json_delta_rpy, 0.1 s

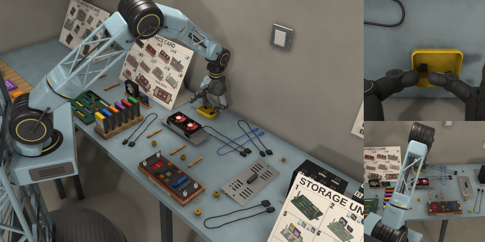R 791 194 40, -1 3 -100, -46 89 3, 12, tips 0 -20 158, 30 108 170, 0 15 160, -30 111 168. Base. Camera 275 -1038 983, 23 76 -61, 96 -28 0

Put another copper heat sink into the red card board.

{"arm": {"position": {"x": 6.7, "y": -15.3, "z": 2.5}, "rotation": {"roll": 0.1, "pitch": 0.2, "yaw": 0.8}, "grip": 0.15, "thumb": {"thumb_x": 0.0, "thumb_y": 1.0, "thumb_z": 0.0}, "index": {"index_x": 0.0, "index_y": 3.2, "index_z": -2.1}, "ring": {"ring_x": 0.0, "ring_y": 1.8, "ring_z": -1.4}}}
